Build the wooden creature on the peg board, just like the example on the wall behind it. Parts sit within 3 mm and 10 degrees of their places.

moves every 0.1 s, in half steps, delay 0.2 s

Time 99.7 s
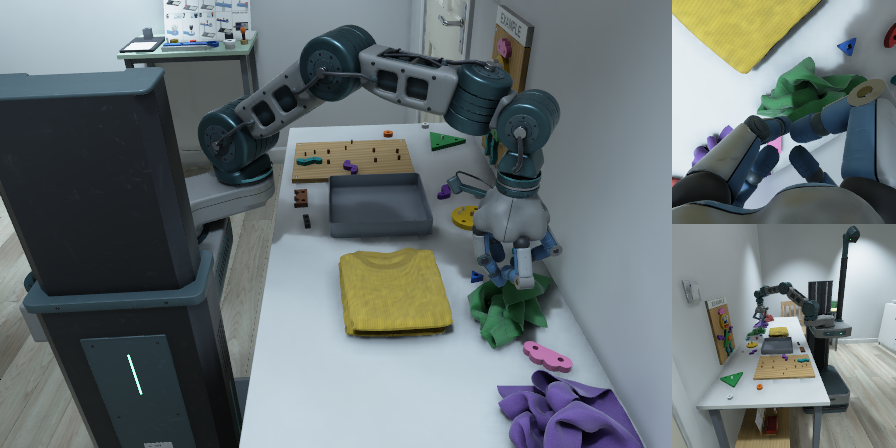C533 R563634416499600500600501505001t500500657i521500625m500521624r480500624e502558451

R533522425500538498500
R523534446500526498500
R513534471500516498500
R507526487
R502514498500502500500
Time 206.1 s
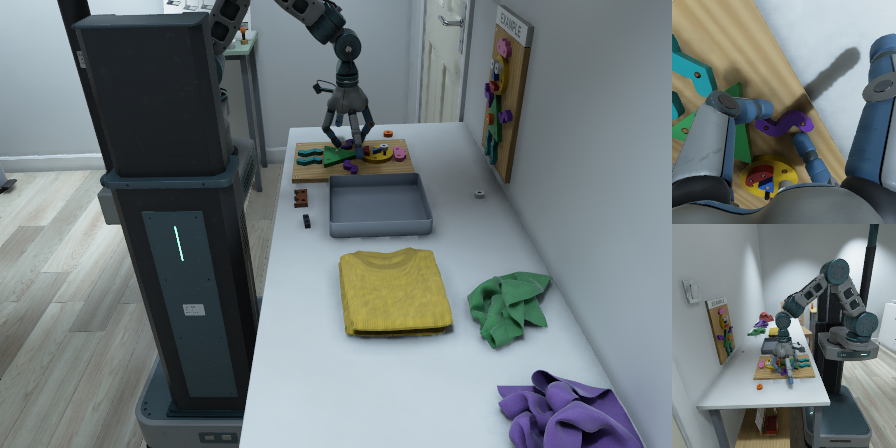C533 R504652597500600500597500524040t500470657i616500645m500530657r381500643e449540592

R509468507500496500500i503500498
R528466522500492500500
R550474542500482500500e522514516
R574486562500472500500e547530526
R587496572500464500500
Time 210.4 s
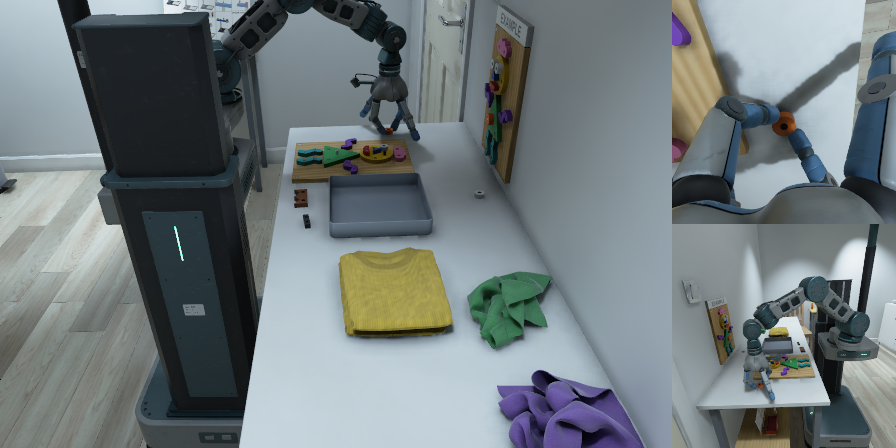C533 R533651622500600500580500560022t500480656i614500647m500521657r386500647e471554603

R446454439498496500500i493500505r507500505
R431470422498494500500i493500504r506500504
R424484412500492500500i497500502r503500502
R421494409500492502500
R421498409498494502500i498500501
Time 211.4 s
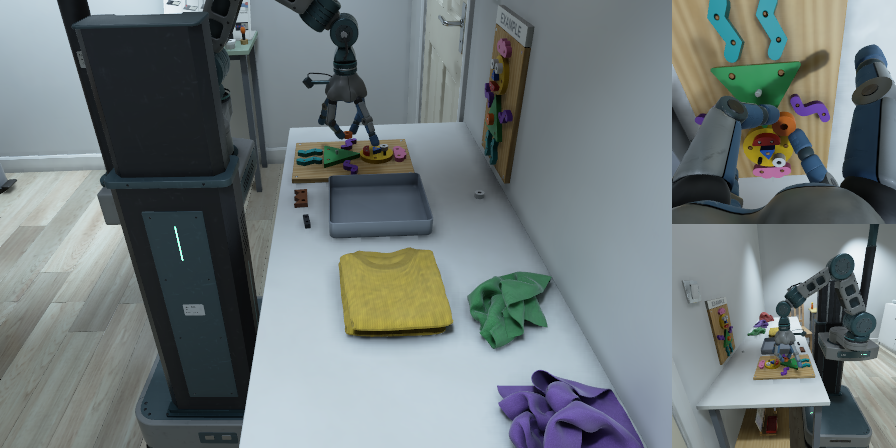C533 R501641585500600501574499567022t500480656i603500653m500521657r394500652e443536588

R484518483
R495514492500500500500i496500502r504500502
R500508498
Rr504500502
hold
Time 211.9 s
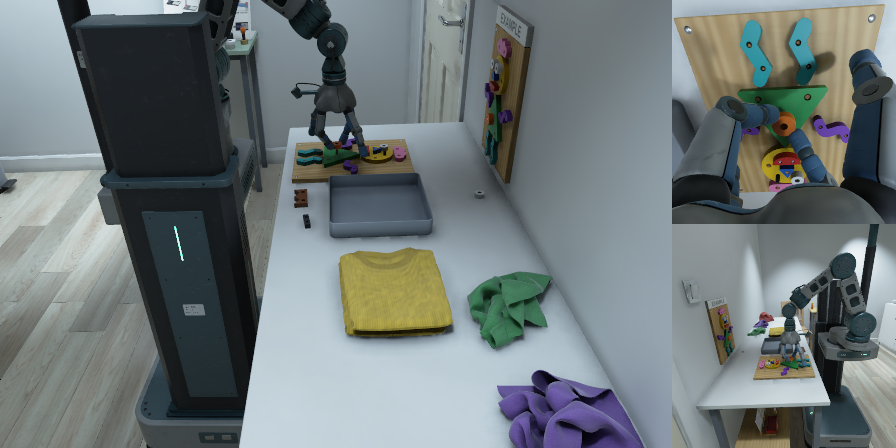C533 R496645579500600500573500568022t500480656i598500656m500521657r398500654e439535585

hold
R500500500
R500502500
R500506500
R500510500
R500512500e502506498
R500512500e502506498
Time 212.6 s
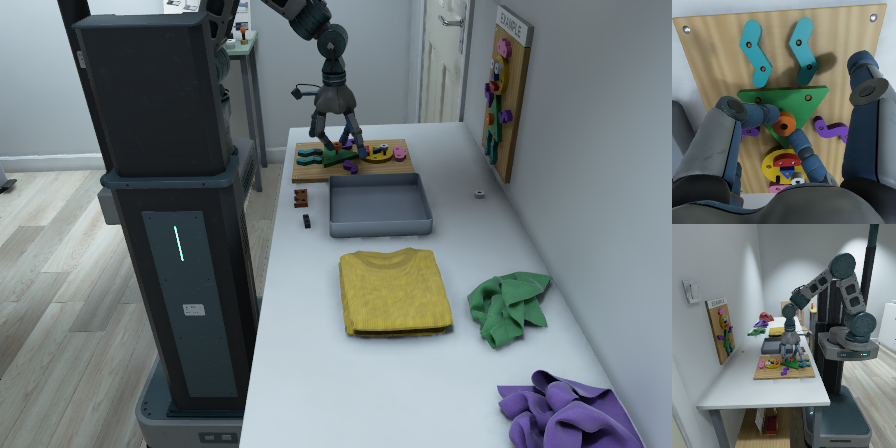C533 R496646579500600500573500568022t500480656i597500656m500521657r401500656e440535585

R498510500e504506498
R500512500e504508498
R500510500e504504500
R500506500
hold
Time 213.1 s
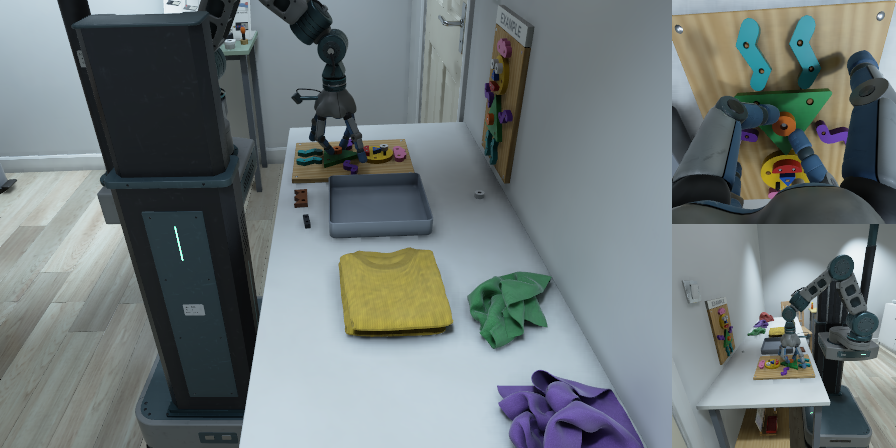C533 R496649579500600500573500568022t500480656i597500656m500521657r401500656e441537585

hold
Rt500507497m500487494r501500500
Rt500503499m500494498
Rt500499500m500501500r499500500
Rt500497500m500503500r499500500
Rt500496500m500505500
Rt500494500i510500495m500506500r491500495
Rt500494500i515500492m500506500r483500489
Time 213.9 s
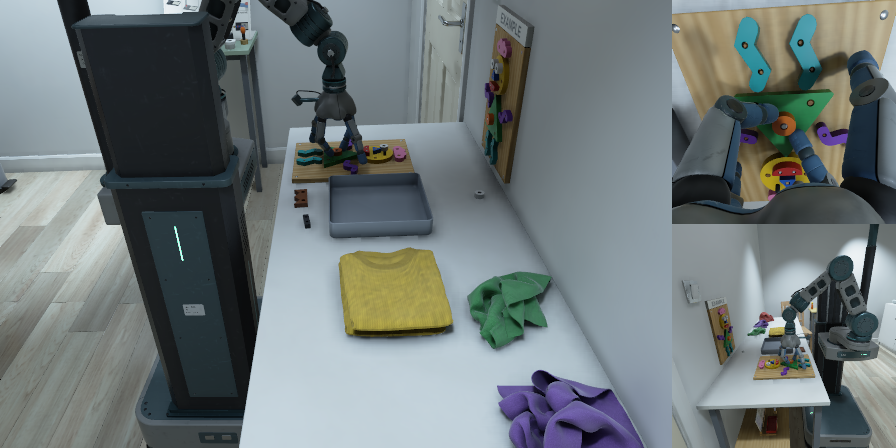C533 R496649579500600500573500568026t500478657i597500656m500523657r401500656e441537585

Ri515500491r482500488
Rt500498501i514500491r484500488
R500490500i510500493r489500492
R500476500i512500490r492500493
R500472500i508500493
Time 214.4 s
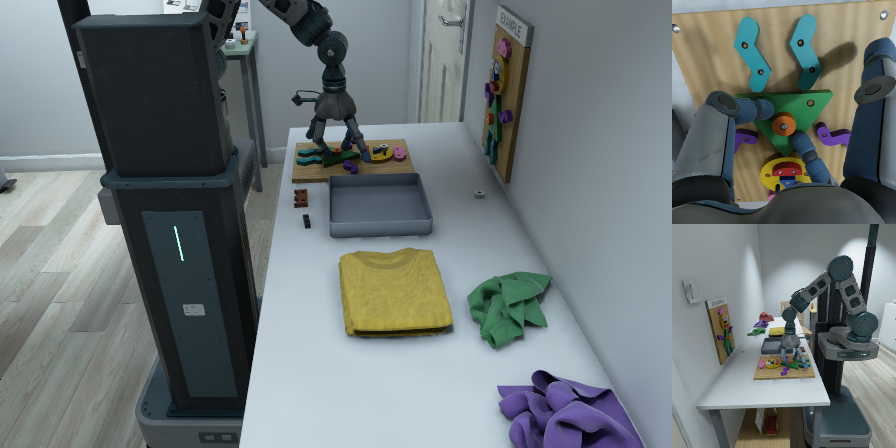C533 R496649579500600500573500568039t500471657i612500648m500529657r384500645e442537585

R500476500i506500495
R500486500
hold
hold
R509488493t500497500m500503501
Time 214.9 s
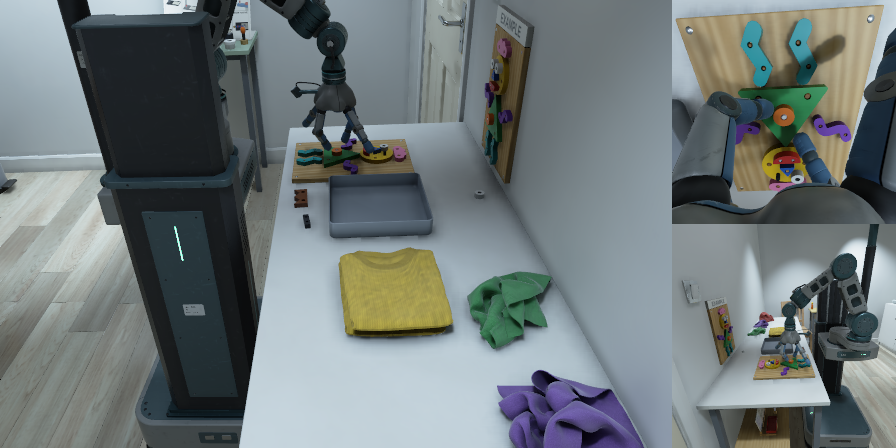C533 R495644579500600500573500568040t500471658i624500639m500529657r376500638e438535585

R522478482t500485500m500514501
R547478464500502500500t500483500m500517501
R570488448
R588496432500502500500m500508499
R596498425500502500500
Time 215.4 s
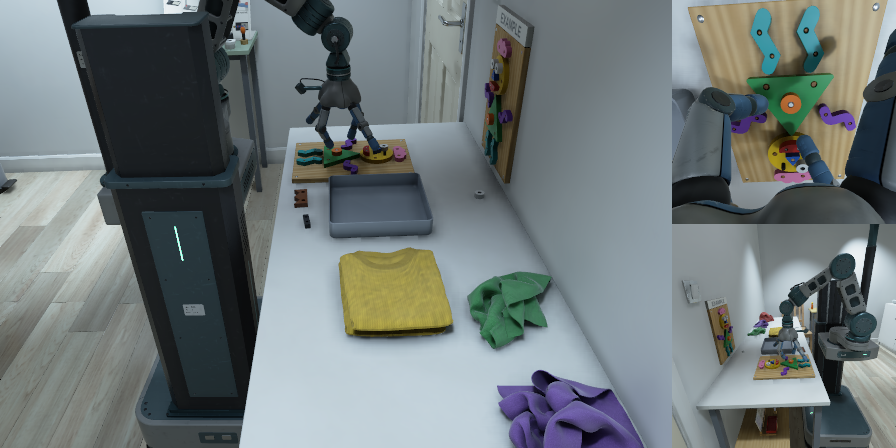C533 R500640575500600500574500568061t500459658i624500638m500539658r376500638e441535584

R599500423500504500500
R599500423
R600500425500504498500
R598500425
R597500423500504498500
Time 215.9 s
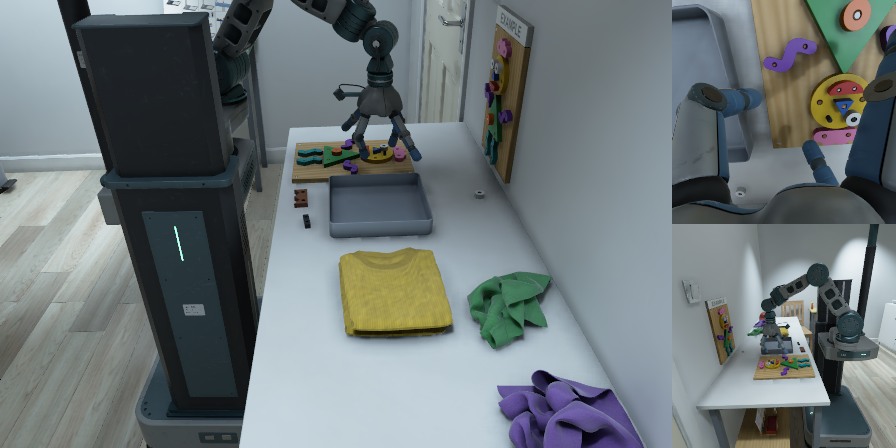C533 R525640556499600500575501566075t500453658i624500638m500547657r376500638e464542576

R599500423
R599502423500502498500
R598504425500502498500
R592508427500504498500
R584516434
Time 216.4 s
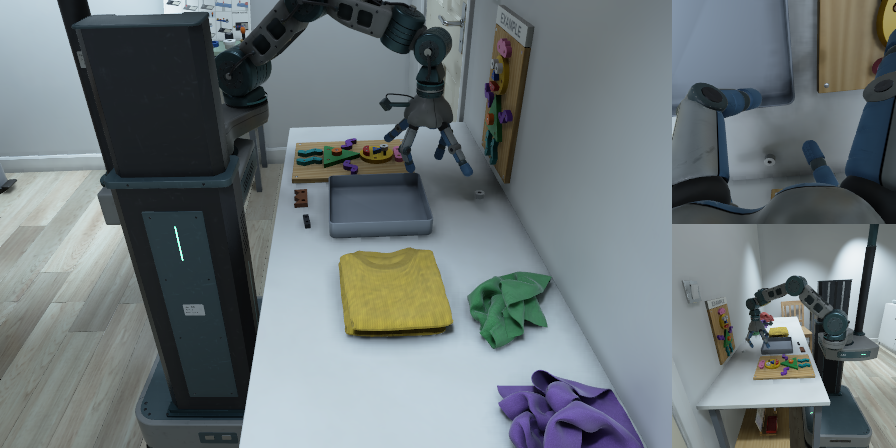C533 R553640534499600500577500564075t500453658i624500638m500547657r376500638e492556559

R564530450e556556455
R543540468
R521536486
R508526495
R500514502
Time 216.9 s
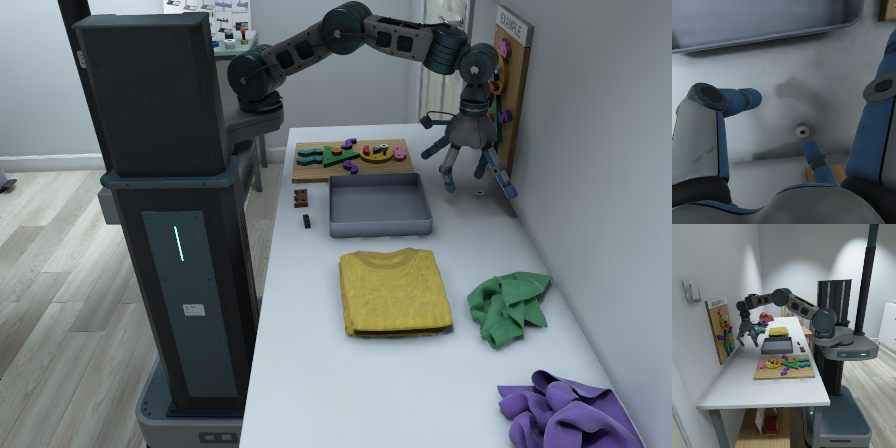C533 R570646521499600501578501563075t500453658i624500638m500547657r376500638e505567548

hold
R500500502
hold
hold
R500504500
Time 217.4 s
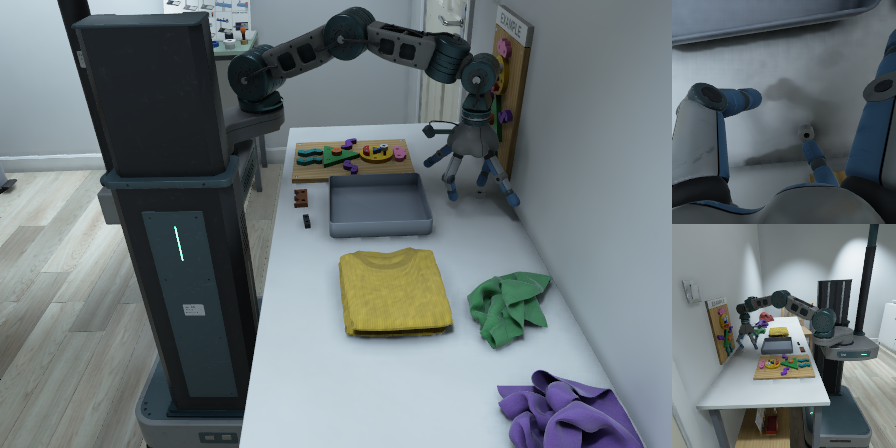C533 R571649521500600500578500563075t500453658i624500638m500547657r376500638e506569548

R500510500500502500500
R500514500
R500514500
R500512500
R500510500
R500506500
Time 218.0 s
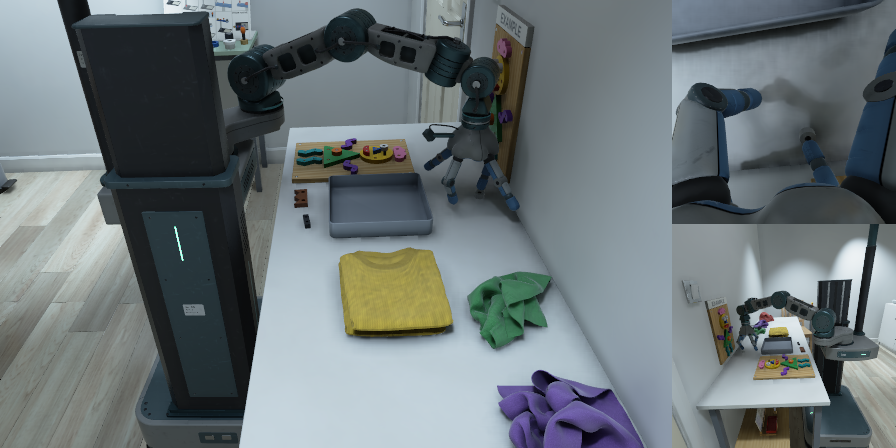C533 R571652521500600500579500562075t500453658i624500638m500547657r376500638e506570548

hold
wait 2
R500504500m500500501
R500506502
R497506512
R492506525m500501501
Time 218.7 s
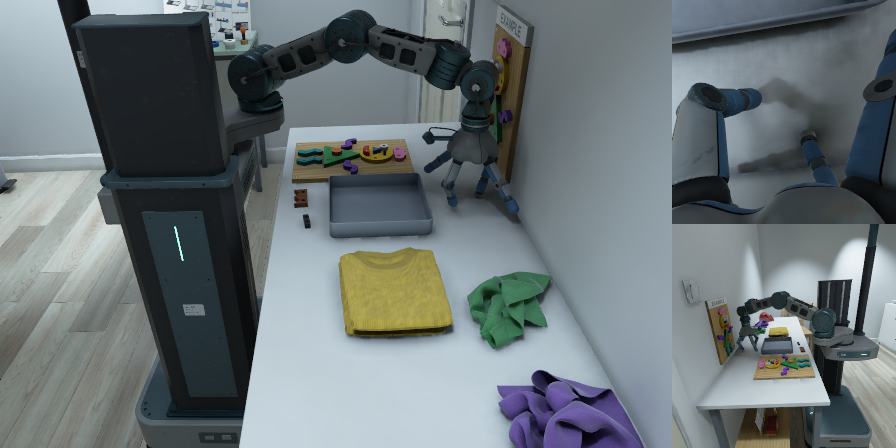C533 R571653521500600500578499562074t500453658i624500638m500546657r376500638e506570548

R488506541m500502501
R487504551m500503501
R487504557498498502500
R487506559m500504501
R487506561
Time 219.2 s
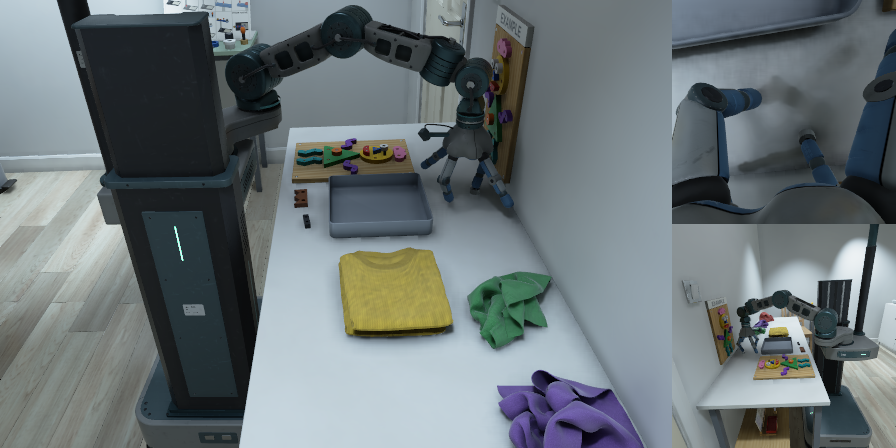C533 R569653528501600501579499562073t500453658i624500638m500545657r376500638e504568552

R489504559m500505501
R487504559
R483506560
R479506558m500504501
R477504556
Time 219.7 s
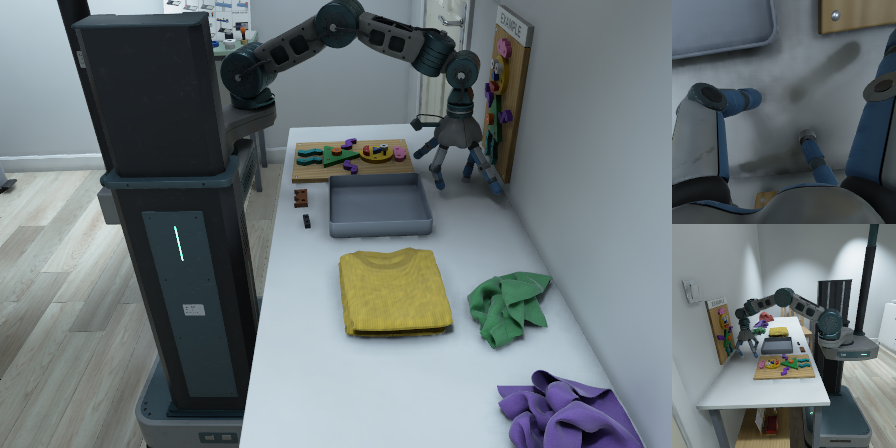C533 R567653542501600500578499562074t500453658i624500638m500546657r376500638e500565562

R474504550
R474506543
R479504532
R484504520m500501501
R491506509
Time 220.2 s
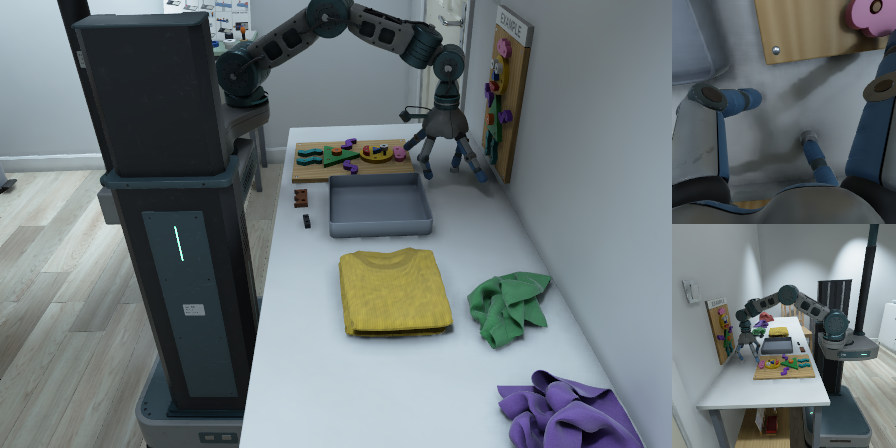C533 R561653555501600500578499562076t500453658i624500638m500549658r376500638e495561569

hold
R498506502m500499501
hold
Rm500499500
R500496500500500502500t500510500m500490500
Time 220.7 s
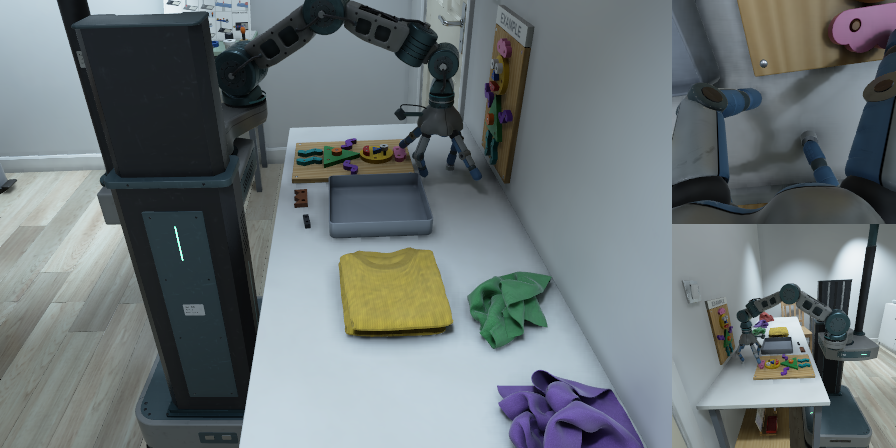C533 R560653558501600500578499562076t500453658i624500638m500549658r376500638e493560571

R498482500t500513500m500487500
R505472506498504502500t500513500m500487500
R518470516498510502500t500512499m500486499
R532478525498514502500t500506499m500493499
R541492530500516500500t500505500m500494500
R537504531500514500500t500501500m500498499
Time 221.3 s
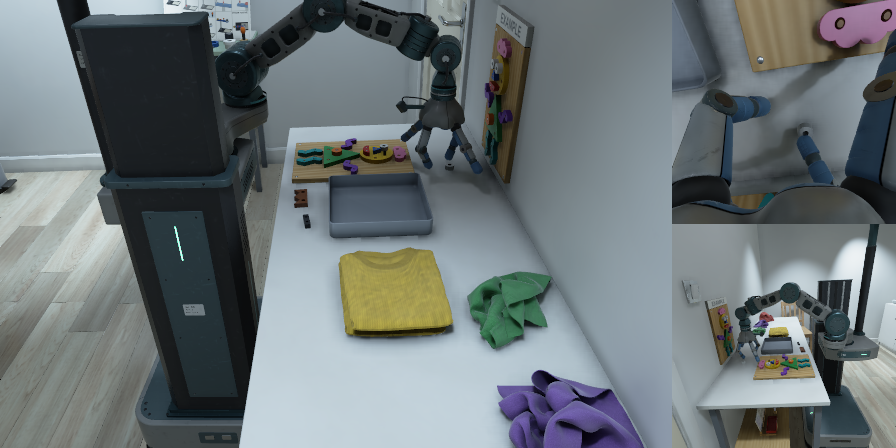C533 R562648560500600500581500559044t500469657i624500638m500533658r376500638e495560572

R524514520500508500500t500504499i499500501m500493498r502500501
R511514507500504500500t500501500i500500499m500498500r501500500
R502508500t500504499i499500501m500493498r502500501
Rt500500501i501500499m500500501r499500499
Rt500502499i500500501m500497499
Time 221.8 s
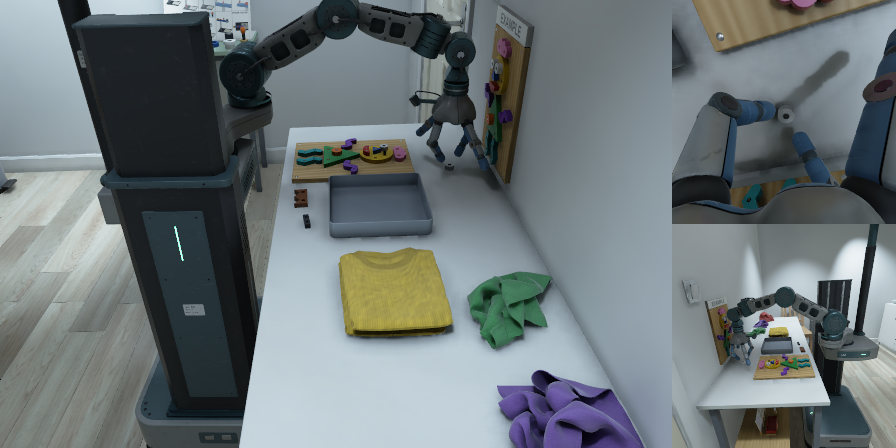C533 R568649565499600500586501551034t500474657i623500639m500527656r377500639e500564573

Rt500498501i500500499m500502501r499500500
Rr499500500
R502506502
R504514502
R504522502
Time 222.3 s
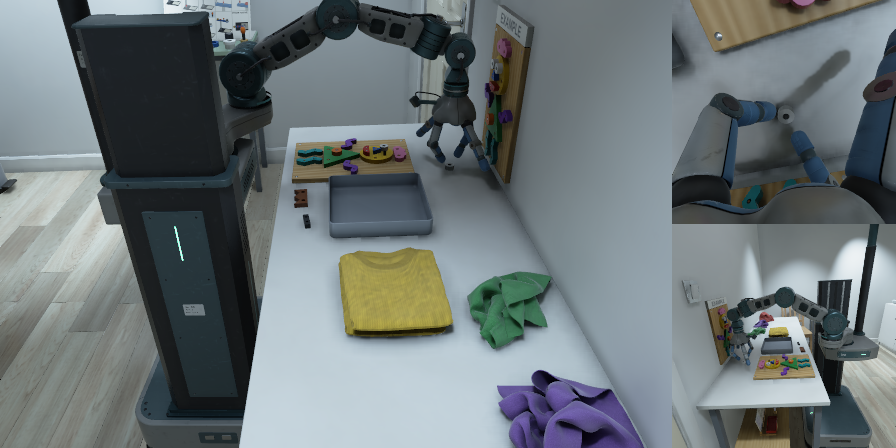C533 R568649565500600500586500551033t500474657i624500638m500526657r376500638e500564573

R500524500
R500522500
R500518500
hold
R498504500
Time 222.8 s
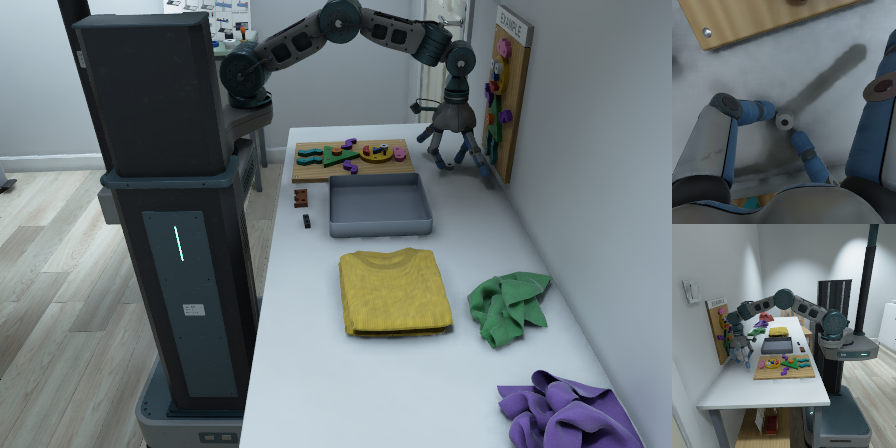C533 R569654566500600500586500551034t500473658i624500638m500526657r376500638e501566573

hold
hold
hold
Rt500505500m500496501
hold
Rt500505500m500495500
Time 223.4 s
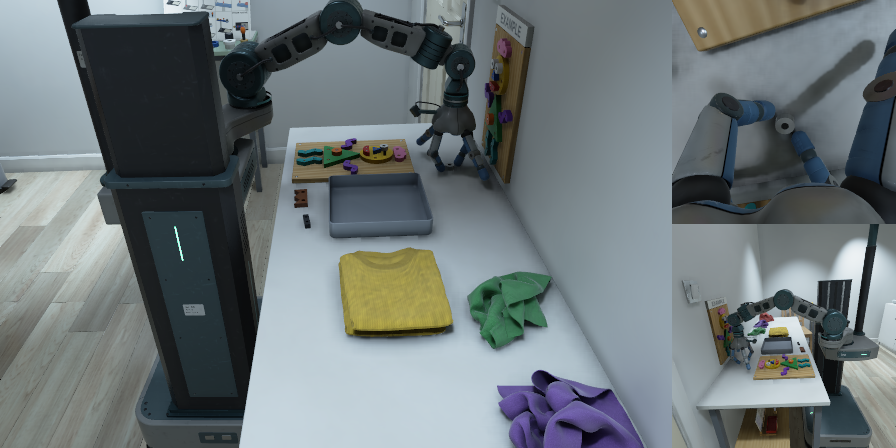C533 R569656566500600500586500551034t500474658i624500638m500526657r376500638e501567573

Rt500506500m500494500
Rt500505500m500494500
R500500500t500505500m500495500
Rt500502499m500498499
Rt500505497i499500501m500492496r502500501
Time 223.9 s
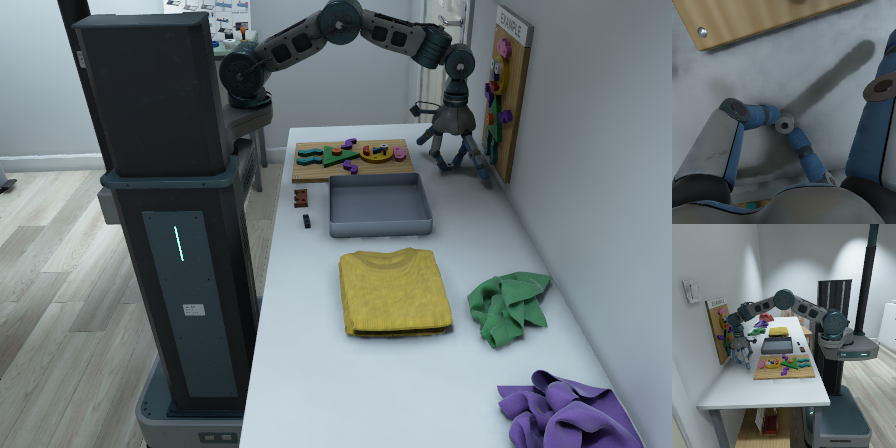C533 R569656566500600500586500551020t500481658i624500638m500520658r376500638e501567573

Rt500509495i495500504m500486493r505500504
Rt500510495i493500506m500484492r507500506
Rr507500505
Ri493500505m500484492r507500505
Ri493500505r507500505
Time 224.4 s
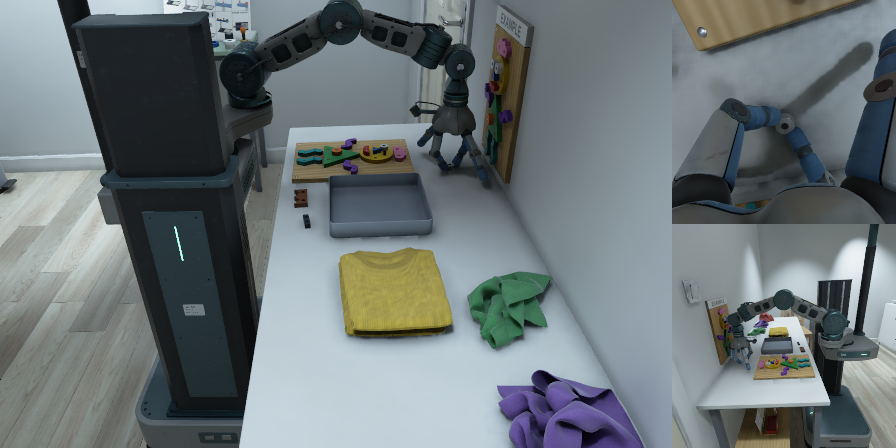C533 R569656566500600500586500551017t500482657i619500642m500519657r381500642e501567573

Ri493500505r507500505
Ri493500505r507500505
Ri493500505r507500505
Ri493500504r507500504
Ri493500504r507500504
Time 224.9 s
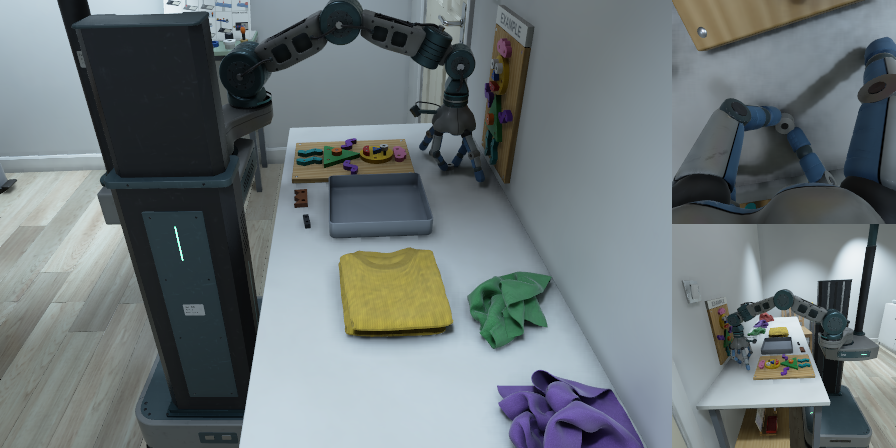C533 R569656566500600500586500551017t500482657i610500649m500519657r391500649e501567573

R500484500r508500504
R496462500500498500500i495500503r507500504
R478444506500496500500
R453438512500492500500
R417446519500488500500
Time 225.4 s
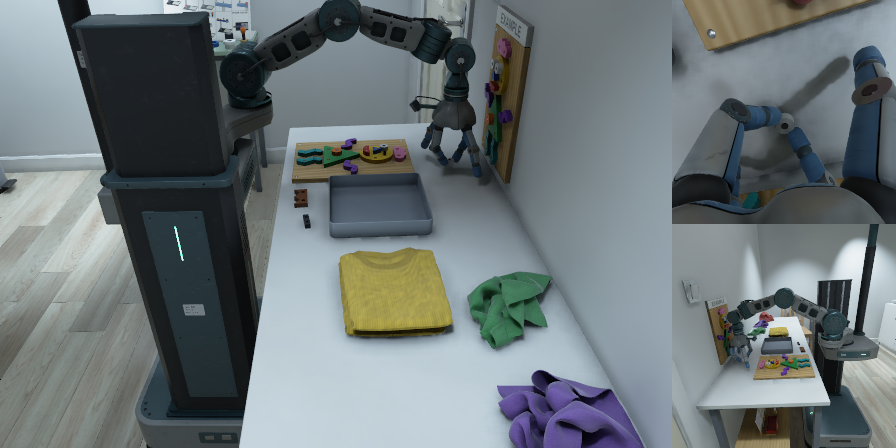C533 R568651566500600500585500552017t500482657i601500654m500519657r401500655e500565573

R388464524500484500500
R376482529500482500500
R376494529500482502500e398454527
R394504524500486502500e412470522
R415512520498490502500e437476516
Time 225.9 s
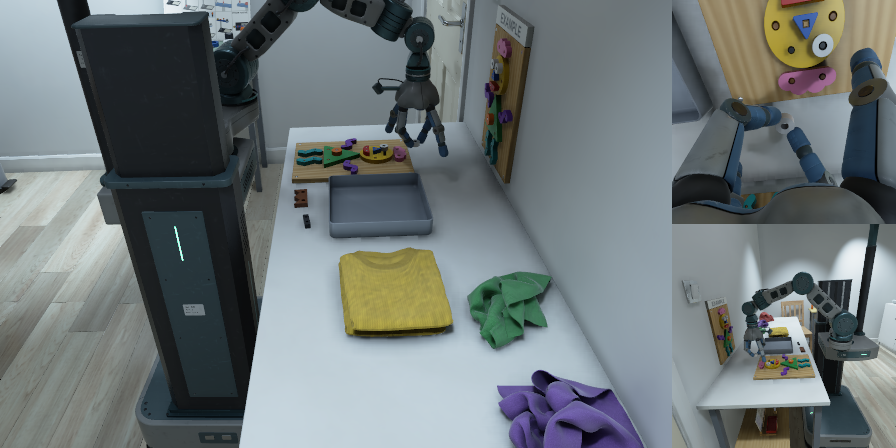C533 R543641572501600500578499563017t500482657i600500655m500519657r403500656e479549579

R447518513498494502500e463488511
R474522504e488498503
R492514501e504500500
Re506500499
hold
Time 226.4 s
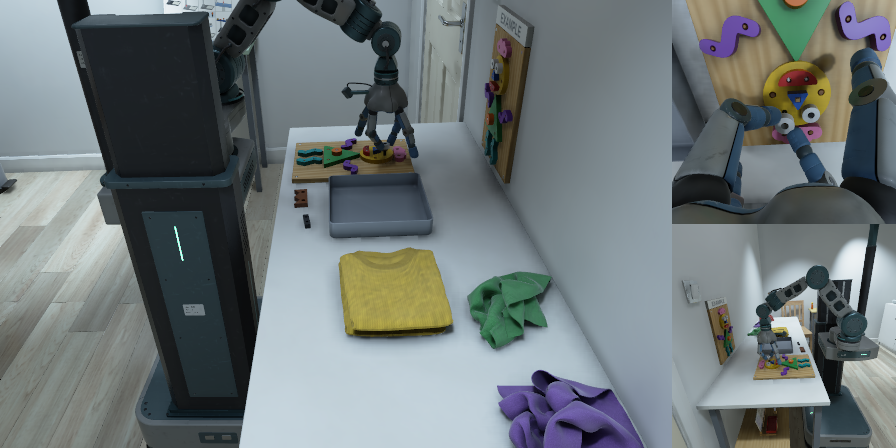C533 R527645575500600500574500568017t500482657i600500655m500519657r403500656e465544583

hold
R498500500
R498504500
R498506500
R500510500
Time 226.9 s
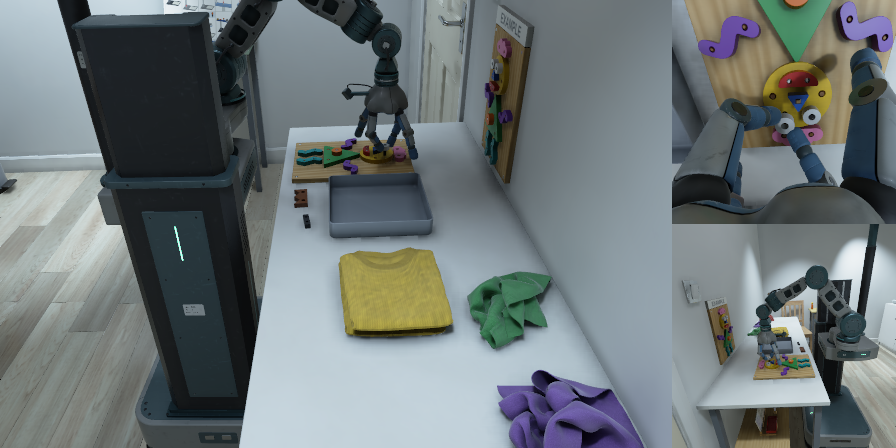C533 R527645575500600500574500568017t500482657i600500655m500519657r403500656e465544583

R500510500
R500512500
R500512500
R500512500
R500510500
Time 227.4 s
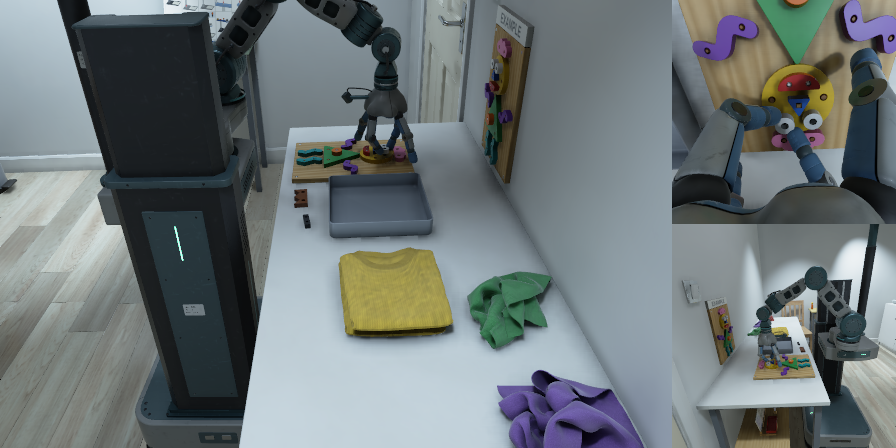C533 R527648575500600500574500568017t500482657i600500655m500519657r403500656e466545583

hold
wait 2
Rt500507497m500487494
Rt500503499m500495498
Rt500499500m500501500
Rt500497500m500503500
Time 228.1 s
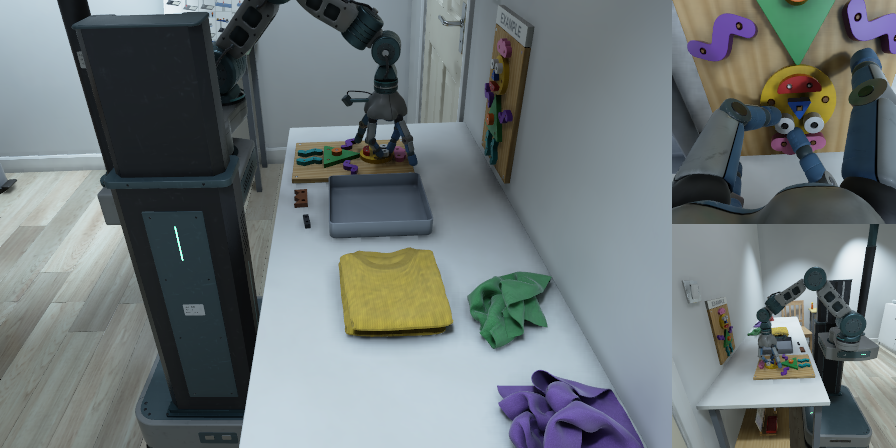C533 R527649575500600500574500568017t500482657i600500655m500519657r403500656e467545583

Rt500495500m500505500
Rt500492500i511500493m500508500r488500493
Ri514500491m500508500r482500489
Ri515500491m500508500r480500487
R500498500t500497500i514500490r484500489
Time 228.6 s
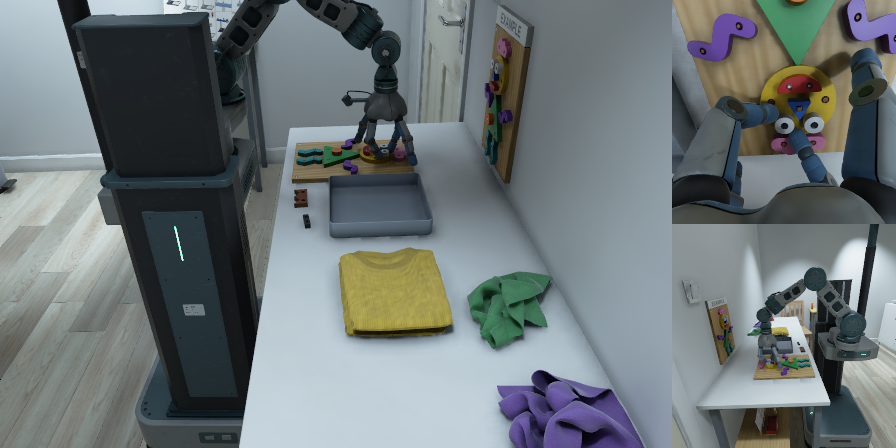C533 R527649575500600500574500568027t500477657i601500655m500523657r401500655e467545583

R500484500i512500491m500501500r489500492
R500466498t500502499i508500493m500496499r493500494
R498436498t500507498i503500498m500490497r501500500
R496412500t500501500i503500497m500499500r498500498
R490396501t500504499i500500499m500494498r501500500
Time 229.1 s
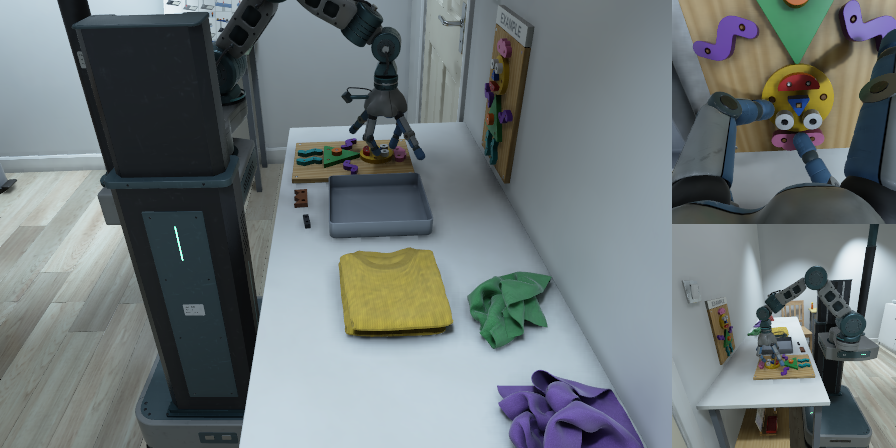C533 R527644575500600500574500567036t500473657i622500640m500528657r378500640e464543583

R480394500t500497502i502500498m500503502r497500497
R468412497t500498501
R457436496
R447466497
R444486497
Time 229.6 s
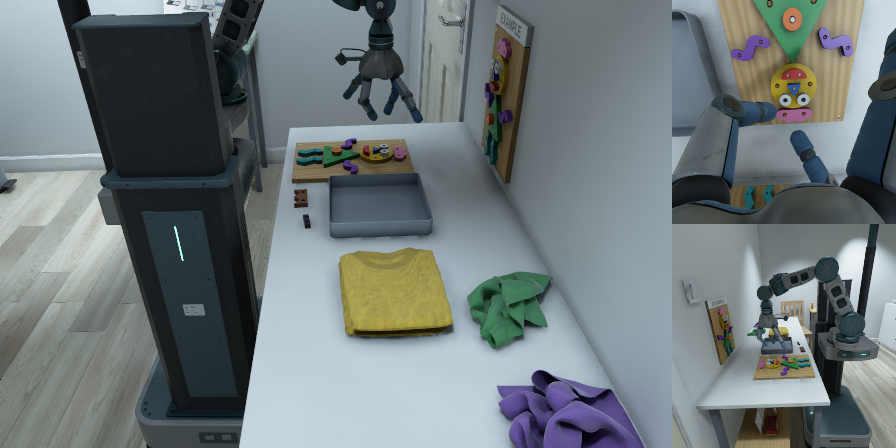C533 R523621575501600500574500567031t500474657i624500638m500525657r377500639e454536584

R451498496
R468500499
R486500499
hold
hold
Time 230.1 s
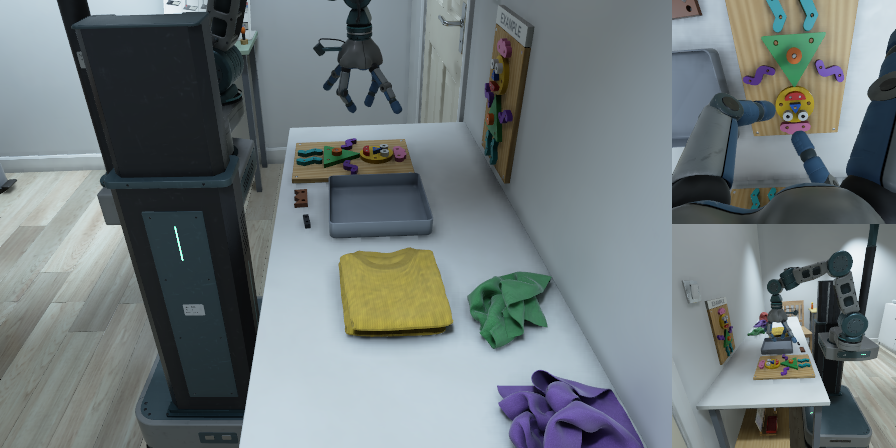C533 R511617574500600500574500567034t500473658i624500638m500526658r377500638e442533585

hold
hold
hold
hold
hold
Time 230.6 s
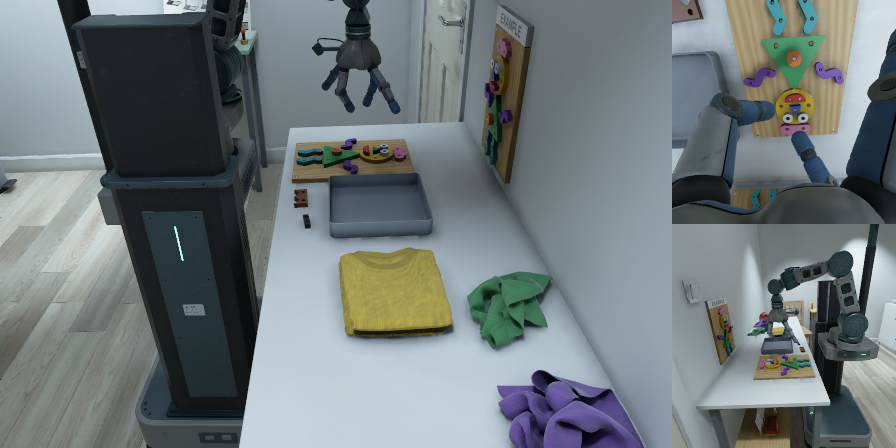C533 R511617574500600500574500567034t500473657i624500638m500526658r376500638e442533585

hold
hold
hold
hold
hold
